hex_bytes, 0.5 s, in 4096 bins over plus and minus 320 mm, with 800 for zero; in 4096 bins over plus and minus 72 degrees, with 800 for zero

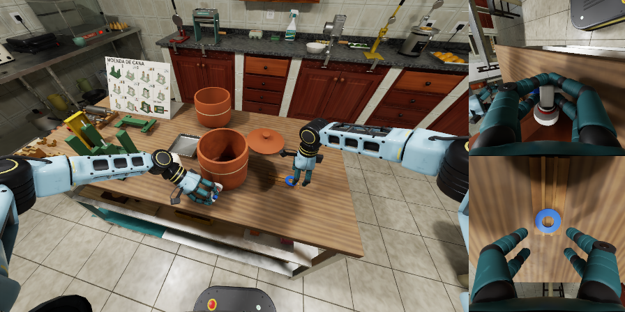R 257 550 391, 7 100 -1, 23 0 97, 57, tips 19 -36 131, 19 37 131, -19 37 131, -19 -36 131. L -85 564 298, 70 68 -21, -66 73 17, 0, tips 19 8 127, 19 -4 126, -19 -16 131, -19 16 131. Base. Camera 611, 0 74 67, 100 0 0

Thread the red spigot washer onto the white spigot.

8008008008008008007E480080080080080080080080080080080080080080080080080080093180089D81D80072F8308007358358008D2832800800800
